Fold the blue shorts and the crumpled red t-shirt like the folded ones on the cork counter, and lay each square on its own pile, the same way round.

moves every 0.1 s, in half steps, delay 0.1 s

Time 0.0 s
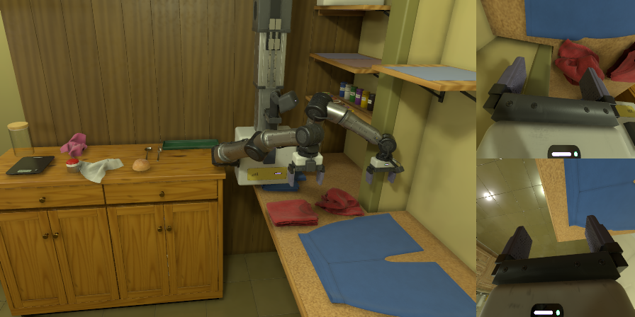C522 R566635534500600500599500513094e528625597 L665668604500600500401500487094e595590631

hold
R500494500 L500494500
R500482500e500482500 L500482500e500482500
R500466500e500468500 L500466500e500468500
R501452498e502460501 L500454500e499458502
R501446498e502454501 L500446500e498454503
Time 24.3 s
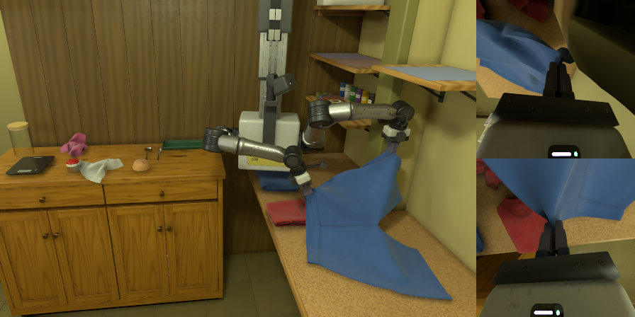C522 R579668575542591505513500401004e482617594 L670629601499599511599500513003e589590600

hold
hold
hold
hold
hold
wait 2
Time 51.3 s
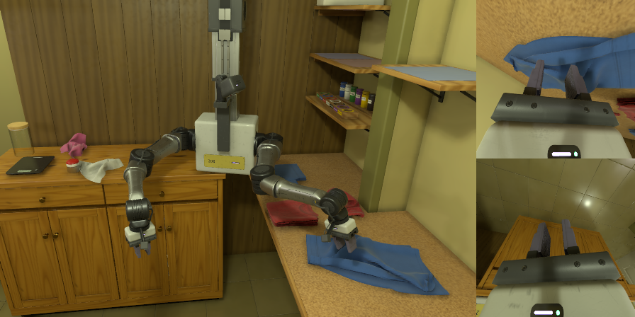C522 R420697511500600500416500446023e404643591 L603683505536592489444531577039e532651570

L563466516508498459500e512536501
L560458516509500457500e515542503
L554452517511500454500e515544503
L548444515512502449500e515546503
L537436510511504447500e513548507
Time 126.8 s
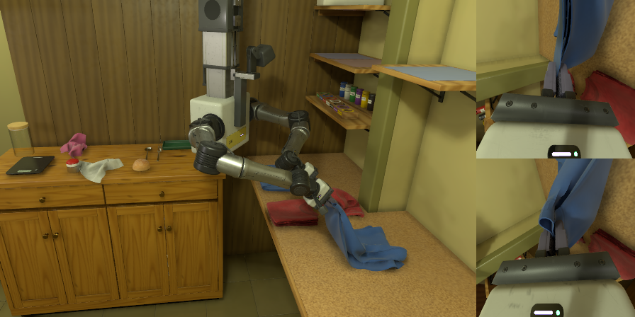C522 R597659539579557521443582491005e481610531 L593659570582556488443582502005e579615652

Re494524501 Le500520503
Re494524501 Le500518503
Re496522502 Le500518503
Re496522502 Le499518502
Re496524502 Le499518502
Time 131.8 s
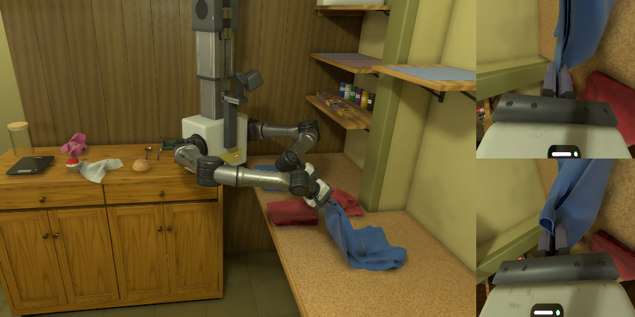C522 R597659539580557520444582491005e480630545 L593659570582557488443582502005e591625649

L500500500
hold
hold
hold
R488514499499500502500 L488514499499500502500
R475528497499500504500 L474528496499500504500
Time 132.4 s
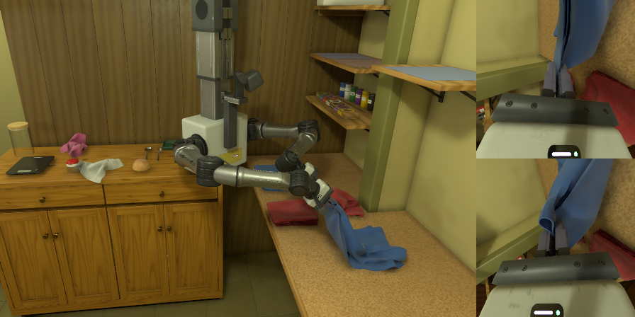C522 R597659539580557520444582491005e480630545 L593659571582557488443582502005e591625649

R464540496 L462540495e481502482
R459544495499500504500 L459544495500500503500e476498478
R456548493499500504500 L456548496499500504500e481514479
R452552495499498504500 L454552496
R450556494499498504500 L450554494499500504500
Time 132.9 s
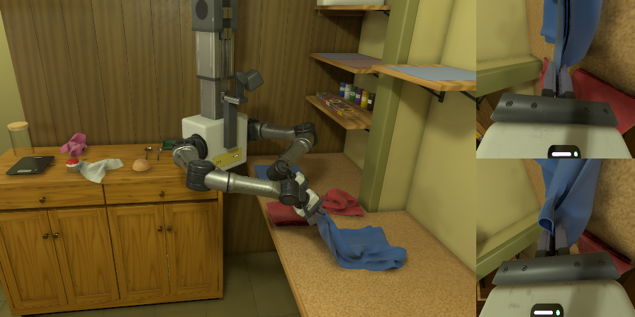C522 R586671538578560520441580491005e471632541 L582671569580559488440580501005e587628645

R449556493499500504500 L449556493501500506500e471518475
R450554494501500506500 L449554493501500506500e465508473
R450552494 L452552495499500504500e470516476
R455550495499500504500 L454550496499500504500
R456546496499500504500 L456546496499500504500
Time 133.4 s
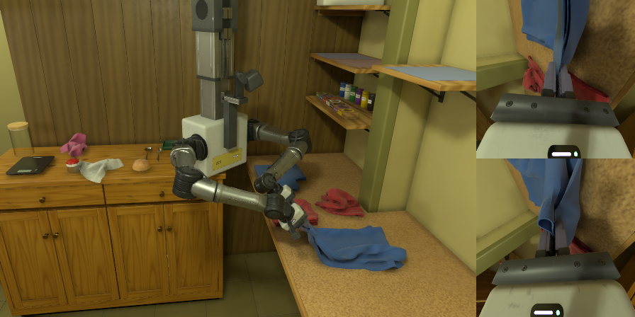C522 R572686536575563520438578490005e460638538 L569686567577562487437578501005e579634638

R459540495 L459542495
R460540494 L462540495
R461540496 L459540495
R459540495 L459540495
R460540494 L459540495
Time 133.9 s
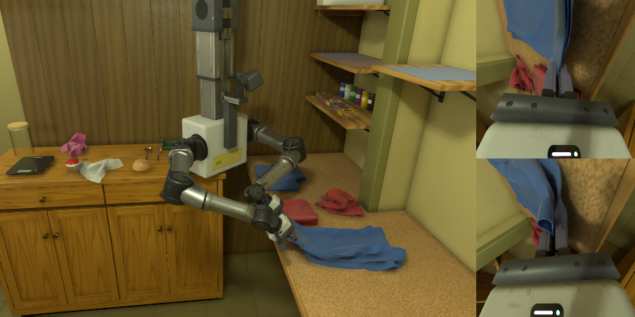C522 R562697535574564520437577490005e451643537 L557697566577563487436577501005e572642632

R462540495 L462538495
R464536496 L464536496
R465532497 L465534497
R466530495 L468530497e473514490
R471526496 L474526496
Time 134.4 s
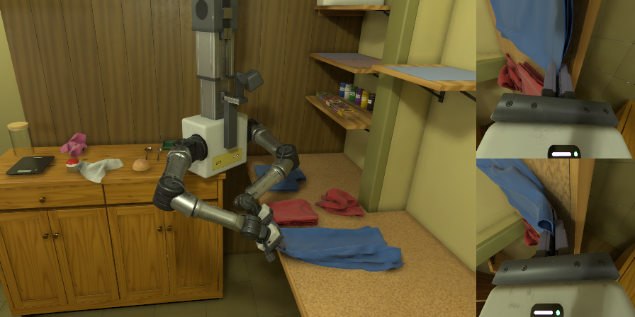C522 R552707534574564520437577490005e442649536 L548707565577563487437577501005e564650628

R478520496 L478520496
R484516498 L482516497
R490508497
L496502499
R498500499
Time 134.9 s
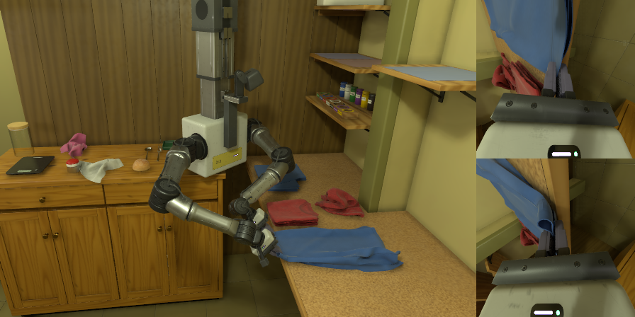C522 R547711533574564520437577490005e438651537 L543711564577563487437577501005e559653627

L500500500
hold
hold
hold
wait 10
B498496500
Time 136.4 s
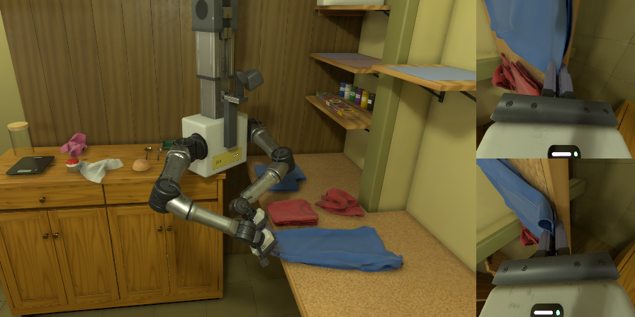C522 R547711533574564520437577490005e438651537 L543711564577563487437577501005e559653627

B490487500
B480475500
L487502501500500503500 B473466500
B472465500
B478472500
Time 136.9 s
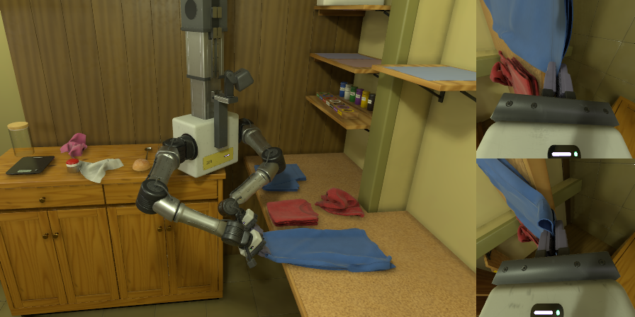C522 R533712531574564520437577490005e427651535 L529711562576564487436577501005e547653625

B488484500
hold
hold
L504500501 B500501500
B499498500
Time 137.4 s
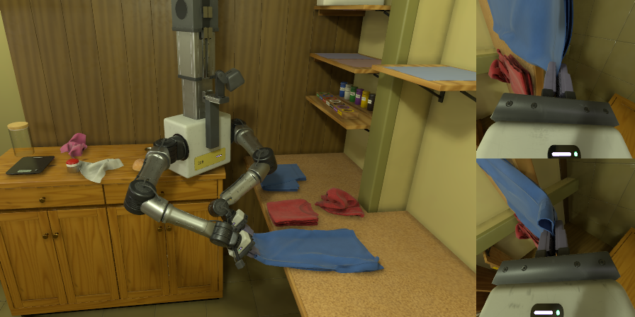C522 R526711530574564520437577490005e416651534 L522711561576563488436577501005e537653624

B498496500
B496496500
B496496500
B496495500
B496494500
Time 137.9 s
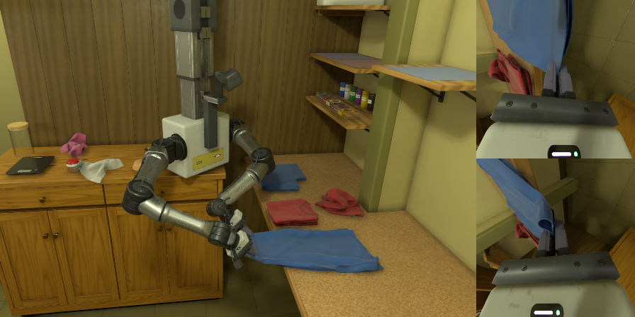C522 R523712530574564520437577490005e415651534 L519712561576563488436577501005e535653623

B495494500
B494494500
B495493500
B495492500
B494492500
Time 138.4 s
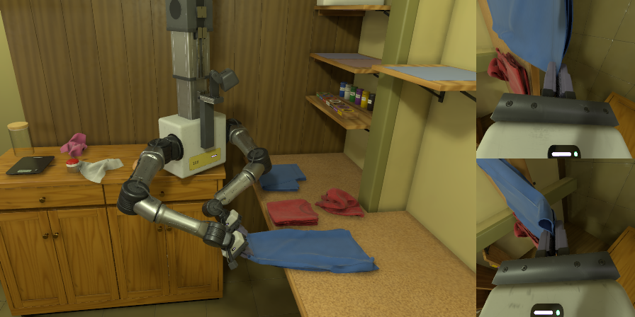C522 R519712529574564520437577490005e410651533 L515712561576563488436577501005e531653623

B493492500
B493492500
B494492500
B494492500
B493491500
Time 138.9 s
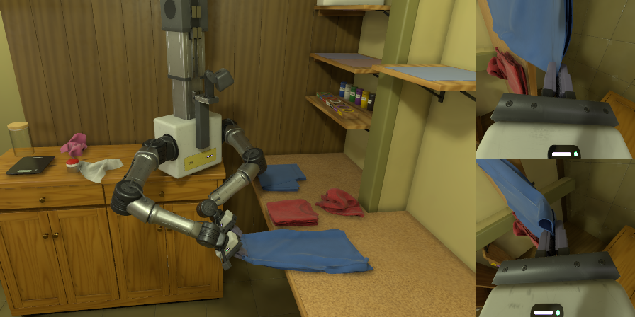C522 R513712528574564520437577490005e405651532 L509711560576563487436577501005e526653622

B493491500
B493492500
B494492500
B494492500
B494493500
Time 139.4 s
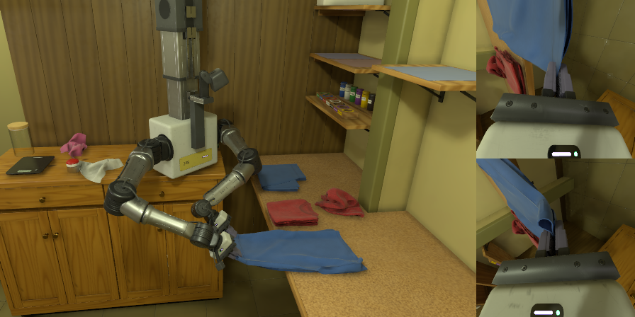C522 R508712528574564520437577490005e399651531 L504711559576563488436577501005e520653621

B494493500
B495493500
B495493500
B495494500
B496495500
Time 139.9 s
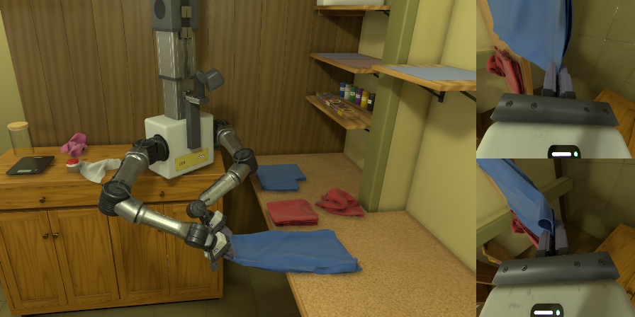C522 R503711527574564520437577490005e394651531 L499711558576563487436577501005e515653621

B496496500
B497496500
B498496500
B498497500
hold
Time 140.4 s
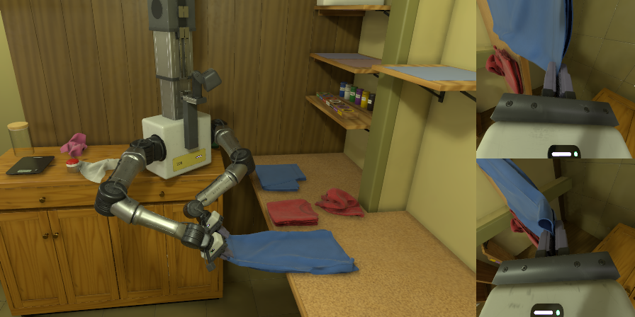C522 R500711526574564520437577490005e391651530 L496711558576563487436577501005e512653620

B499499500
hold
hold
hold
hold
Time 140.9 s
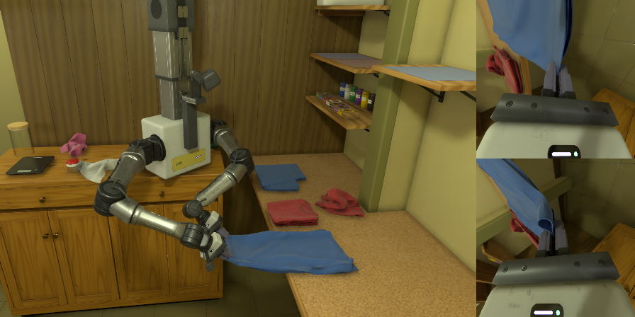C522 R499711527574564520437577490005e390651530 L495711558576564488436577501005e511653620

R500500500
hold
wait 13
R493492500499500509500 L493492500499500509500
R485484497498500516500 L487484498498500516500
R481476496499500519500 L481478496497500518500
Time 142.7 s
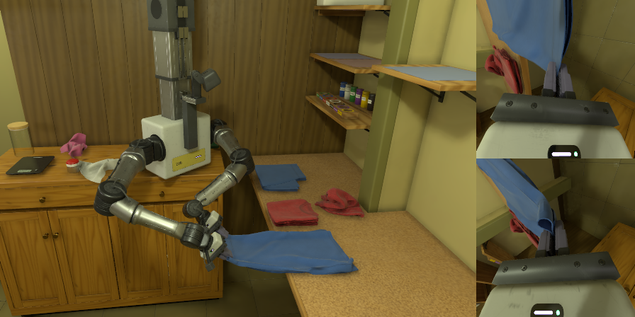C522 R499711527573565520435575490005e391650530 L495711558575565487434575501005e512653620

R478474496498500520500 L478474496499500519500
R474472499498500520500 L474470499499500519500
R472468497496500519500 L475468497496500519500
R471466496496500519500 L474468496496500519500
R472466497499500519500 L474466496499500519500
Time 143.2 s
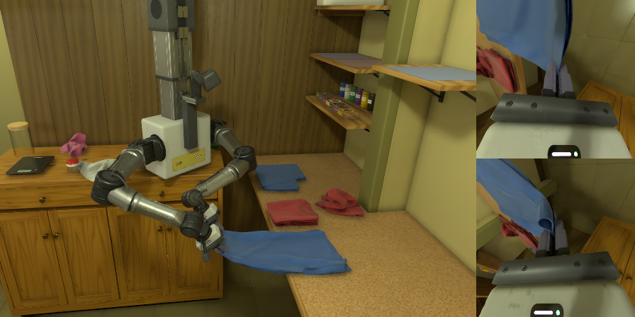C522 R493704526561577518423563488005e390639530 L489703557563577485422563499005e515650621

R474466496499498519500 L472466497499500519500
R475468497498498520500 L475468497497500518500
R477470498498500520500 L478472496497500518500
R480474498498500520500 L480476498498500520500
R482480497498500520500 L482482497498500520500
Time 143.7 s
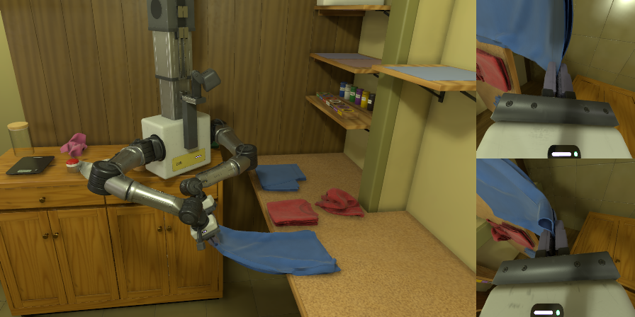C522 R486695525546587516413548487005e388630531 L482695556549586484413549498005e516647622

R487486498499500519500 L487486498497500518500
R493492500
R497498500499500504500 L497498500499500504500
hold
hold
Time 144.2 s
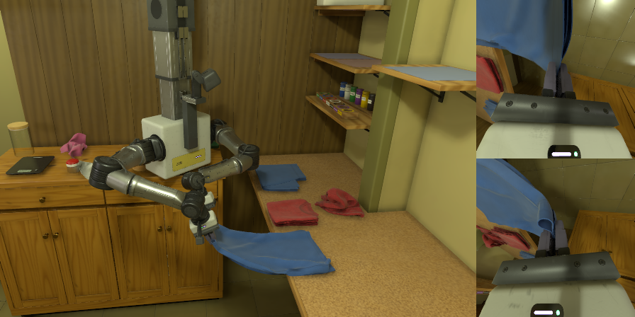C522 R483692525536592515408537486005e390626532 L479692556538591482408538497005e518648623

hold
R507484500 L507486500e504486501
R518468503 L519468501e514474505
R526456501500500503500 L528456503500500503500
R530450502 L529450504
R532444503500500503500e530468507 L532446503500500503500
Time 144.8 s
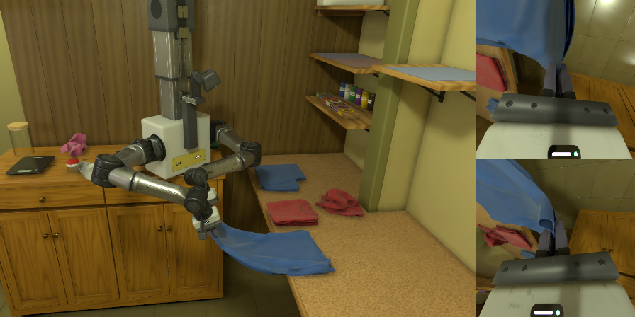C522 R487686525535593515408537486005e392624532 L483686556537591482407537497005e521644624

R534442505 L535442503
R538442505499500502500 L538442502499500502500
R539444504498500503500 L538446505e525454520
R538448505 L538450505500500503500e524446522
R538456505500500503500 L539454504e522460521
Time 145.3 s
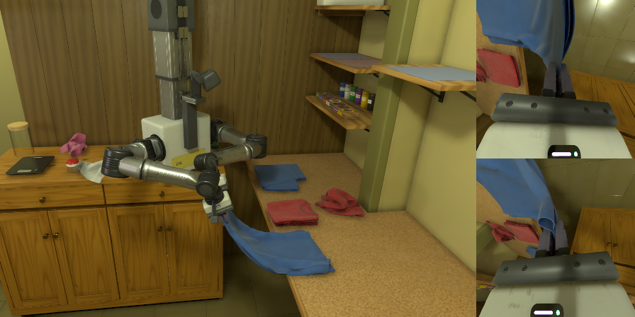C522 R496671526533593514407535486005e401616534 L492671557536592482407536497005e528634629

R541460505499500504500 L541462505499498504500e525478520
R544466504500500507500 L543466506500500507500e528486523
R550466506500500507500 L550468506499500509500
R553468506497500508500 L553468506500500507500
R553470506497500508500 L553470506500500507500
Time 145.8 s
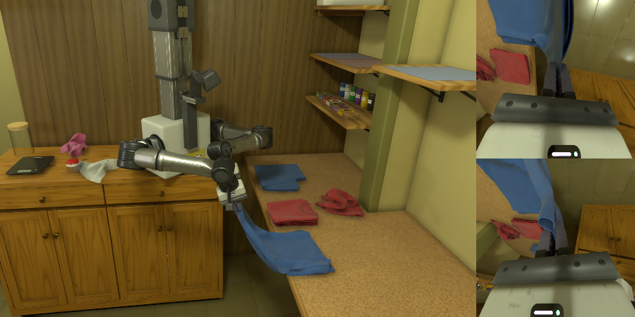C522 R508660528529595515406531486005e415611538 L504660559531593481405531497005e535628635

R551472507500500507500 L553472506497500508500
R547476507500500507500 L550476506497500508500
R543480506499500509500 L544480504500500507500
R535484503499500509500 L533484502500500507500
R526488501498500506500 L525488503498500506500
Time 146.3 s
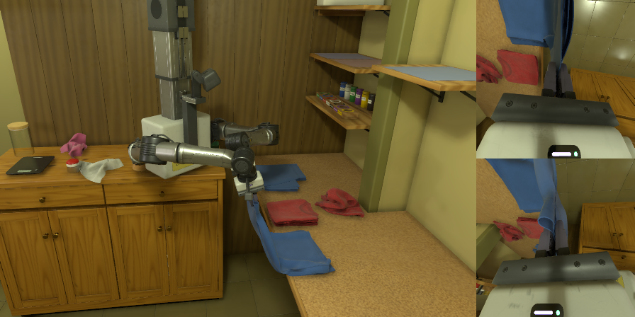C522 R521653530522597514404524486005e432609544 L517653561525595481403525497005e542626641

R512492501 L513492502499500504500
R503496502499500502500
R498498499
hold
hold
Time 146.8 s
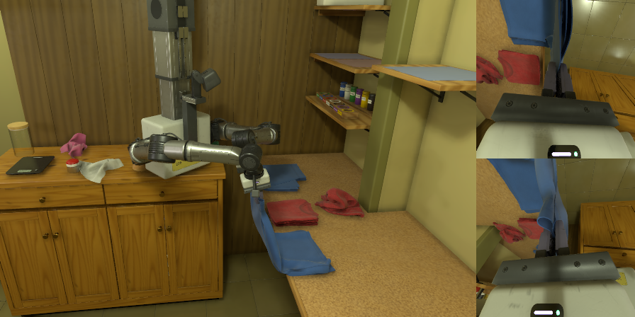C522 R525652530519597513403521486005e438609547 L521651561522596480402522497005e543626643

hold
L500500500
hold
B503504500
B511514500
B520526500
B528536500
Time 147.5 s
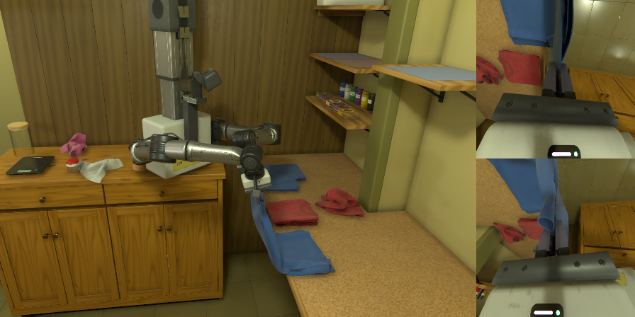C522 R527652530519597513403521486005e440609547 L523652561522596480402521497005e546626643

B534543500
B536545500
B535544500
B530539500
B523530500
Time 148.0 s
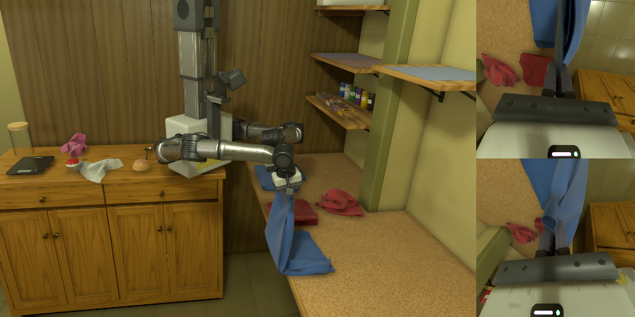C522 R556651534519597513403521485005e469609551 L552651565522596480402522497005e574626647

B515518500
hold
hold
hold
hold
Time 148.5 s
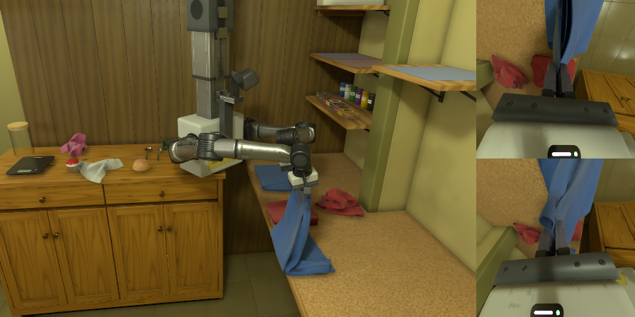C522 R567651535519597513403521486005e480609553 L563651566522596480402522497005e586626648

hold
hold
hold
hold
hold
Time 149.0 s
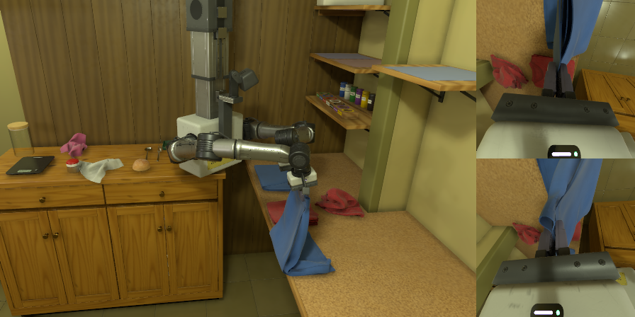C522 R567652536519597513403521486005e479609553 L563651567522596480402522497005e585626648

hold
hold
hold
hold
hold
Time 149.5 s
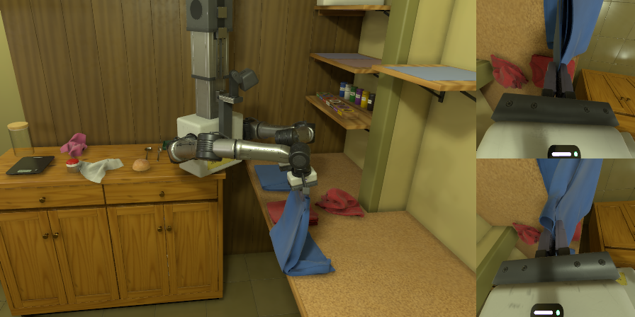C522 R567651536519597513403521486005e480609553 L563651567522596480402522497005e585626648

R503508500499500512500 L502510501499500512500
R504520501498500523500 L504520501498500523500
R508528503496500529500 L509528501497500528500
R509530501496500529500 L509528501495500528500
R510532500496500529500 L507532500496500529500
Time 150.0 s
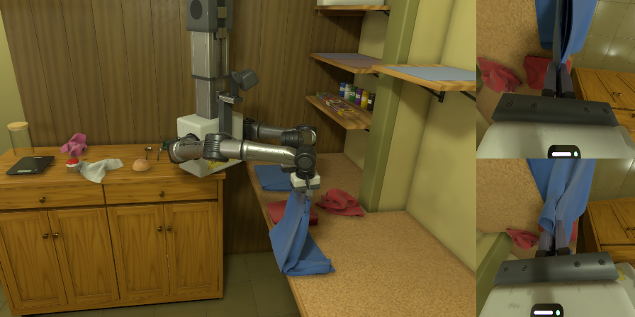C522 R568655536506599511401507485005e488611556 L564655567509597479400508497005e588631650

R507530500495500528500 L509530501496500529500
R506524502496500526500 L507524500497500528500
R503518500497500525500 L504518501497500525500
R502510501497500518500 L501510498498500516500
L500504500498500506500
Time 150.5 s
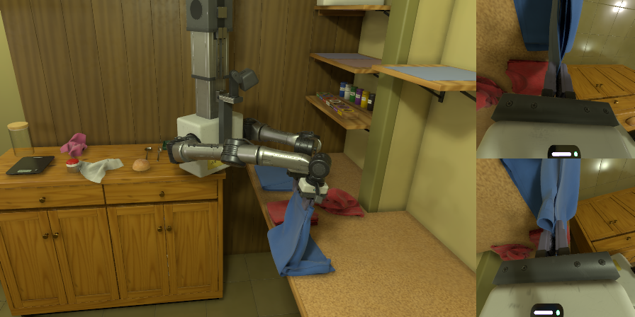C522 R569662536481598508403482486005e505621567 L565662567484596475402483497005e593642654

L498498499
hold
hold
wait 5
R498500499
R497500498 L496500499
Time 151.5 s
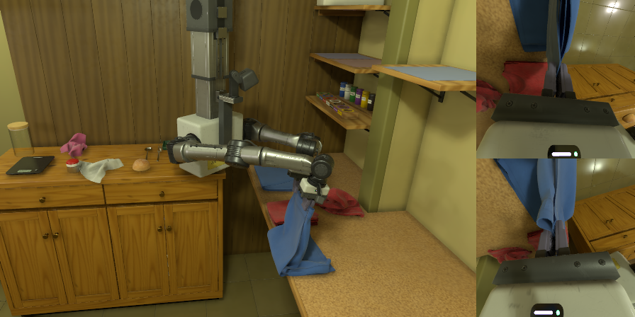C522 R570663536478597507403479486005e507622569 L566663567482595475402480497005e593643654

R492498497 L492500497 B501502501
R488498496 L488500496 B503503502
R485500497 L486500495 B504504503
R480498493502502501500 L483498493502502501500 B504506503
R475500494 L476500495 B505507503
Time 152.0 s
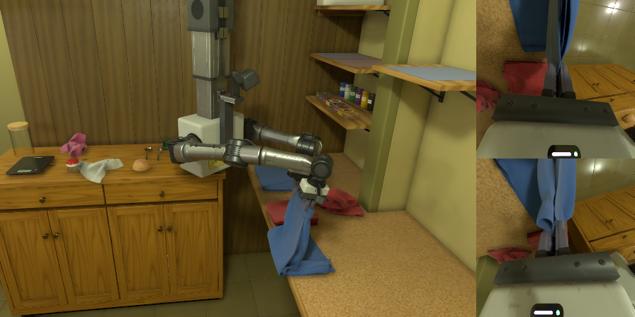C522 R569663535478597507403479485005e505620566 L565663567482595475402480496005e594643654

R473500493500502500500 L475500494500502500500 B506507504
R470498491 L473498490 B507508505
R467498491500502500500 L468498489 B508510505
R464500492 L464500492500502500500 B508511505
R461500492502502501500 L464500492 B509511505
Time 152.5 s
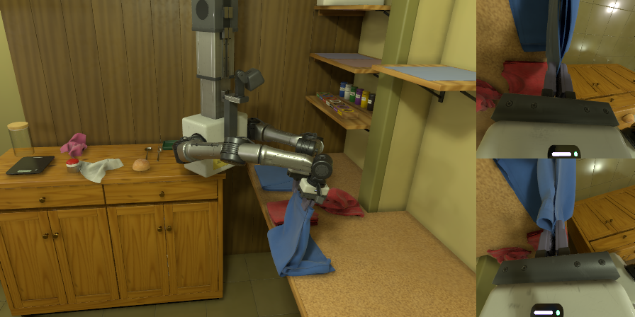C522 R569662536478597507403479486005e503615560 L565662567482595475402480496005e596643653

R457498488 L461500489499504502500 B509511506
R456498486500504500500 L459500488e486490485 B509511506
R455500490 L459500492e484494484 B510512507
R454500489499502502500 L458500490500502500500e481496482 B511512507
R454500489499502502500 L458500490502504501500 B511512507
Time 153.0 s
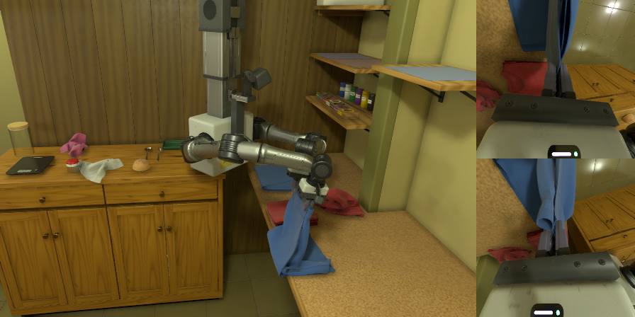C522 R569662536479597508403480486005e500611554 L565662567482595475402480496005e601641652

R453496486500504500500 L455496487 B511513507
R452500488e453484483 L454500489500502500500 B511513507
R455500490502502501500 L458502490500504500500 B511512506
R455498490500502503500 L458500490 B511512506
R454500489499504502500 L458500490499502502500 B511512507
